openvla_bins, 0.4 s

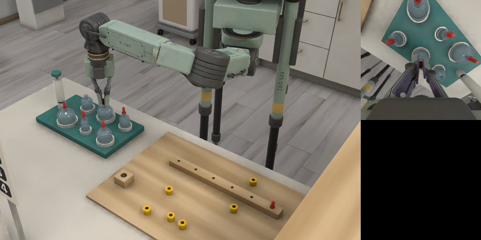R -244 -67 1436, 0 81 58, -100 3 -5, 7. Camera 883, 0 -81 -58

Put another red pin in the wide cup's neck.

128 129 128 128 128 128 45
